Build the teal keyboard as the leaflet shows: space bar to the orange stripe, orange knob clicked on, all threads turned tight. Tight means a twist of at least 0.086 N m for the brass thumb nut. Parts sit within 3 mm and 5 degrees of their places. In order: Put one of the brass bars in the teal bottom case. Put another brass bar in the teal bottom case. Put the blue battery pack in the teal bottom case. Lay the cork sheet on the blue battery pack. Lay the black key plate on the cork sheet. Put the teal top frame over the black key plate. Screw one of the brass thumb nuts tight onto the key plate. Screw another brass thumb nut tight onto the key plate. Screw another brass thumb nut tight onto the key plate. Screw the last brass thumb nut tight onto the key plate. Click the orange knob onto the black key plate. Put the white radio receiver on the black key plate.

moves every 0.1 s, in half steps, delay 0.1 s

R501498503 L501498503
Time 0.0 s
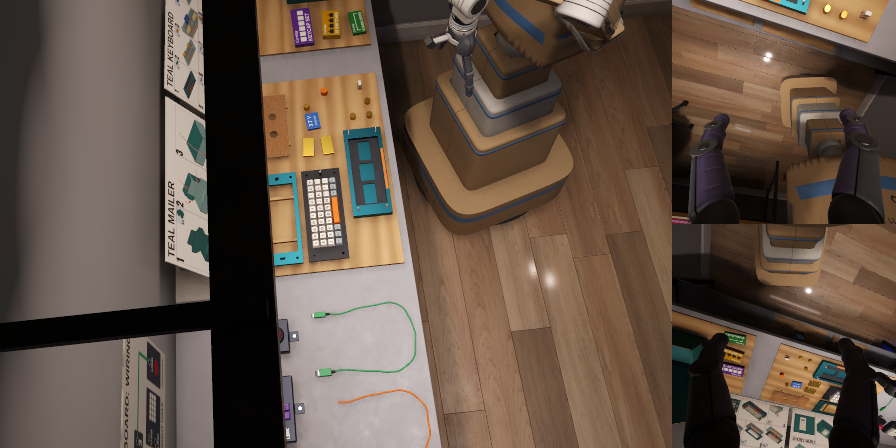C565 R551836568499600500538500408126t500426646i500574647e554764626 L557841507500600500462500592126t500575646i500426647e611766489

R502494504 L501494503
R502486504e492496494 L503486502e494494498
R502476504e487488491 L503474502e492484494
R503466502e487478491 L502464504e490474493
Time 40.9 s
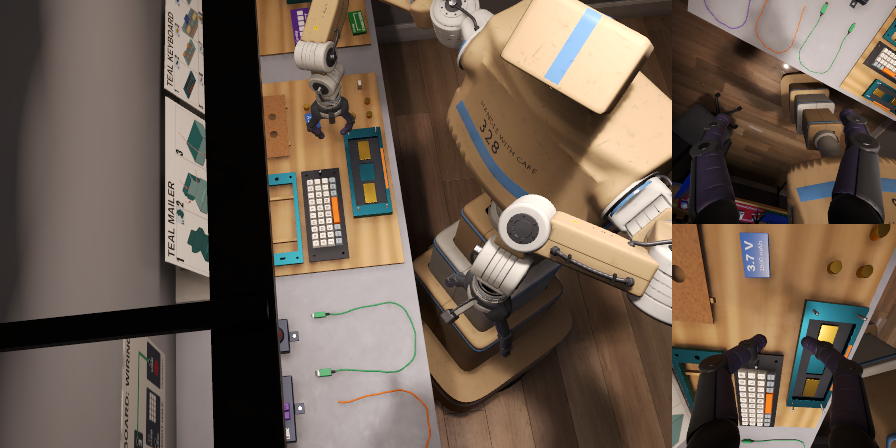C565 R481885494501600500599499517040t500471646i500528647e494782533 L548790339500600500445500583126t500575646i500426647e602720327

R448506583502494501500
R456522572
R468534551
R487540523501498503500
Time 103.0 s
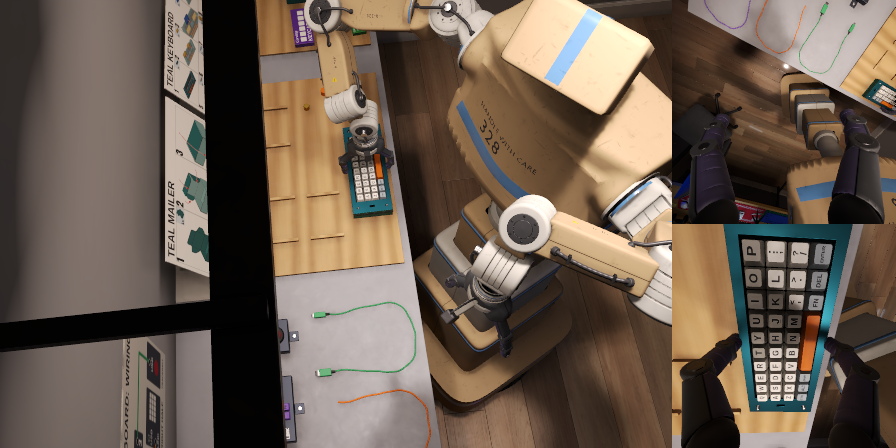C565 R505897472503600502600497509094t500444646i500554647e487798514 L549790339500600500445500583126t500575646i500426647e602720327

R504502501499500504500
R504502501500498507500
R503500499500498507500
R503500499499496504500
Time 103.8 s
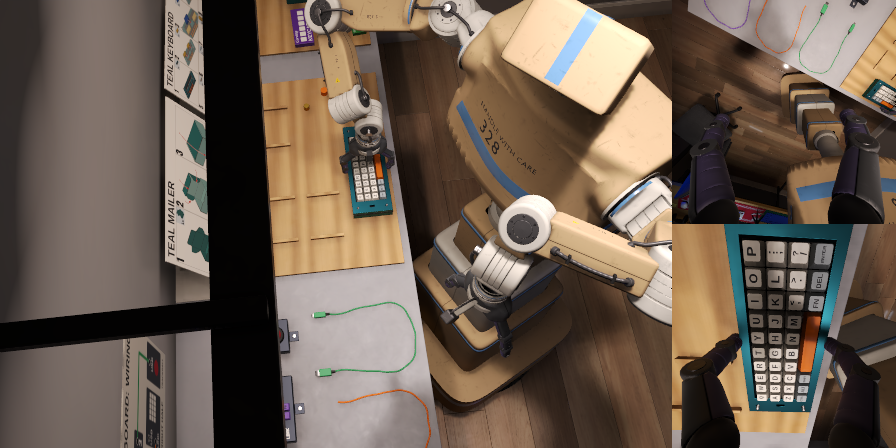C565 R505897472499600501600501509094t500444646i500554647e487799514 L548790339500600500445500583126t500575646i500426647e602720327

hold
Rt500518501i500474499
Rt500507501i500490501
Rt500499500i500501500
Rt500497500i500503500
Rt500495500i500505500
Rt500494500i500507500
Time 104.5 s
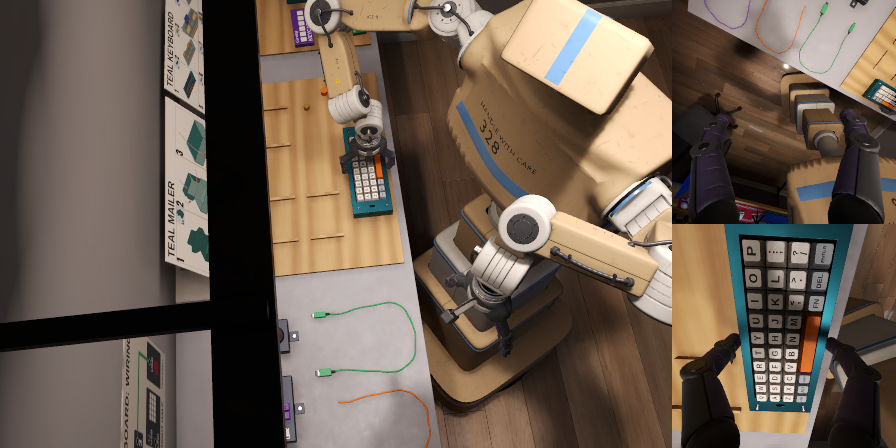C565 R505897472499600501600501510098t500442646i500556646e487799514 L548790339500600500445500583126t500575646i500426647e602720327

Rt500496500
Rt500499500i500503500
hold
hold
hold
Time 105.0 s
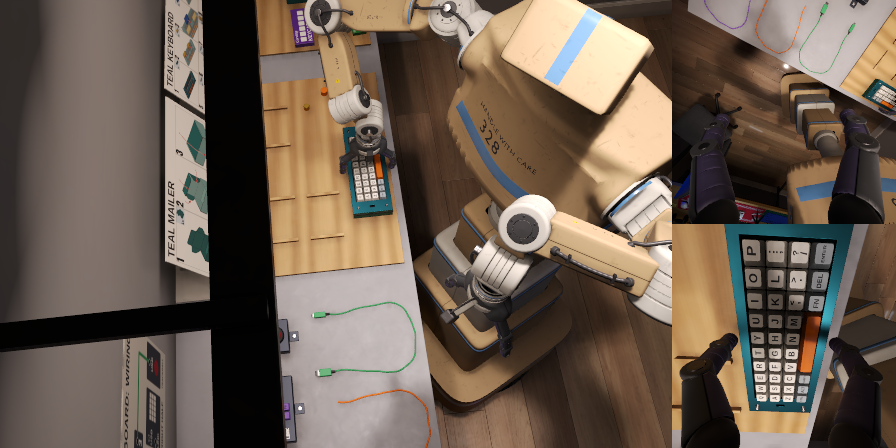C565 R505897472499600501600501510109t500437646i500562647e487799514 L548790339500600500445500583126t500575646i500426647e602720327

hold
R503496499
R503482499
R502466501498500499500
R502460501
R503462499498500499500
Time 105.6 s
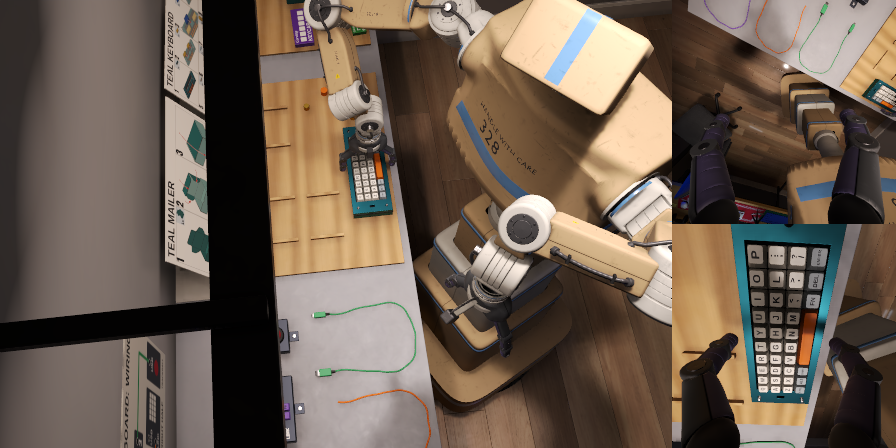C565 R505893473499600500600501510109t500437646i500562647e487797515 L548790339500600500445500583126t500575646i500426647e602720327

R501476498
hold
hold
hold
Rt500499500i500501500
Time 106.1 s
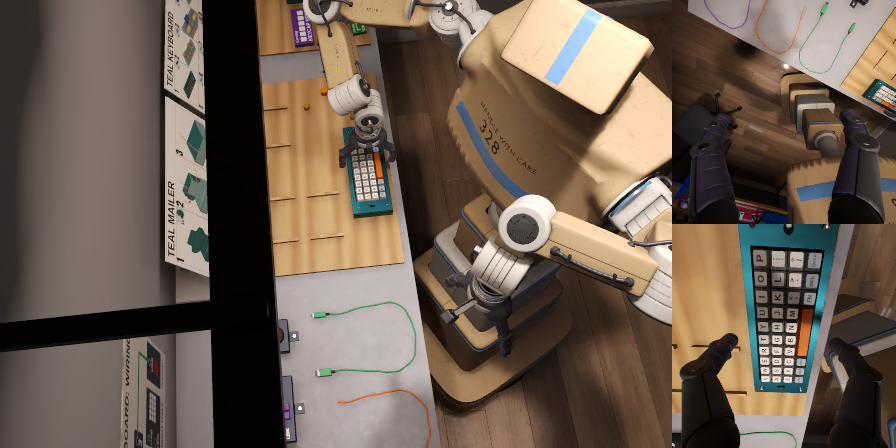C565 R505889472500600500600500510109t500437646i500562647e486795516 L548790339500600500445500583126t500575646i500426647e602720327

R503496499t500495500i500505500
Rt500492500i500509500
Rt500491500i500510500
Rt500493500
hold
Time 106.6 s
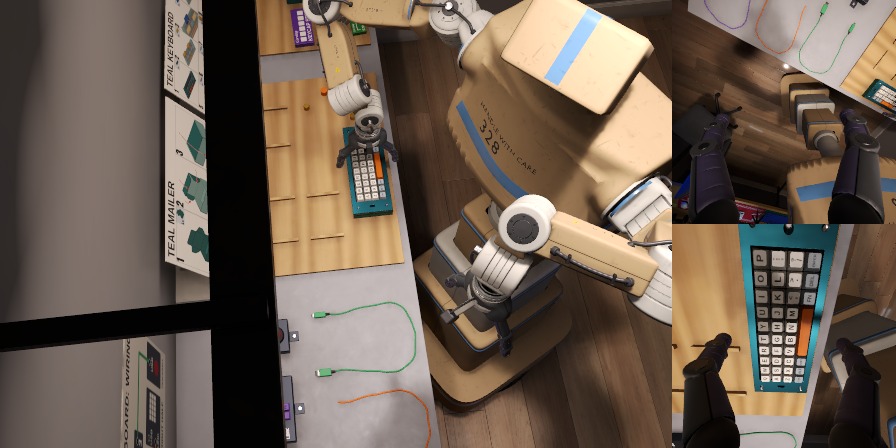C565 R505889472500600500600500510126t500428646i500572646e486794516 L548790339500600500445500583126t500575646i500426647e602720327

hold
hold
R500484517500492500500t500504500i500495500
R496474538500480500500t500512500i500488500
R489480565500466500500i500488500
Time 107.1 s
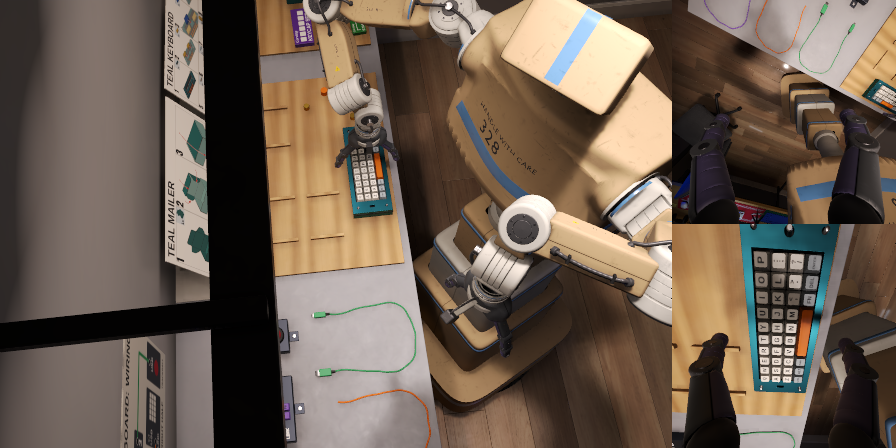C565 R505888474500600500599500512126t500426646i500573647e487793518 L548790339500600500445500583126t500575646i500426647e602720327

R485490589500454500500t500510500i500489500
R484496601500448500500t500507500i500489500
R483498602500446500500t500506500i500489500
R483498602498446499500t500506500i500489500
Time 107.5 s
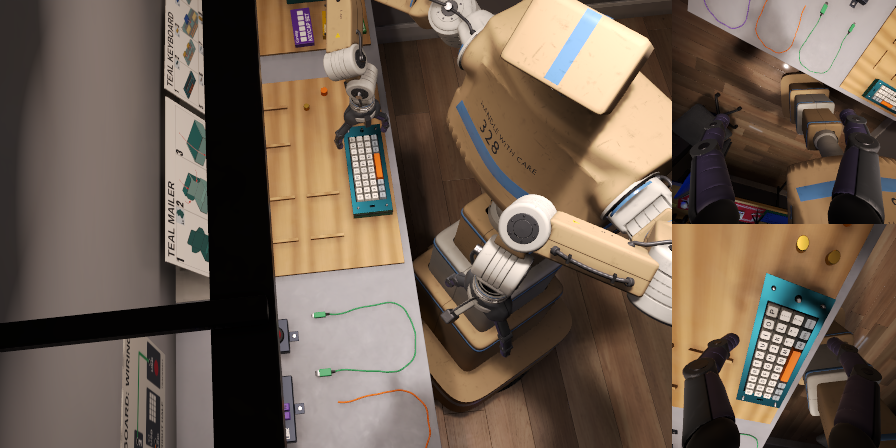C565 R502885491499600500591501542102t500440647i500558647e497785536 L549790339500600500445500583126t500575646i500426647e602720327

R482500597498448499500t500506500i500489499
R486518580500456500500t500507499i500488494
R492538558500468500500t500507500i500488490
R496546531499482502500t500508499i500487485
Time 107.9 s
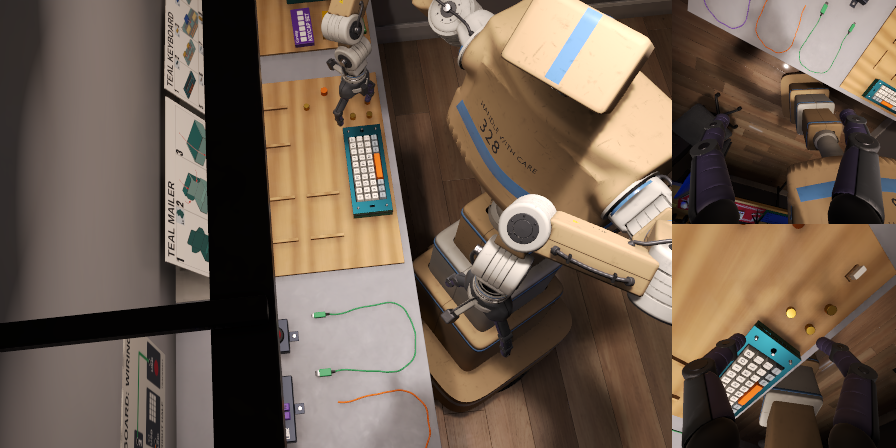C565 R497889513500600500567500574076t500449646i500542644e509777547 L549790339500600500445500583126t500575646i500426647e602720327

R499540509t500508497i500489489
R503522502t500508493i500490493
R506504499t500508491i500490498
Rt500512487i500494499
